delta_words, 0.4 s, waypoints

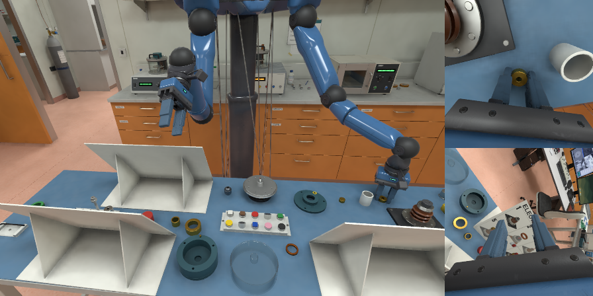R -143 258 546, -9 61 -79, -39 -75 -53, 44. L 595 633 653, 0 100 0, -86 0 51, 27. Base. Camera 647, -2 51 86, 100 3 0

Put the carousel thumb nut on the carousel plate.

R right 0 L left 2 up 23 near 1 tipaway 0 close 27 B500500500
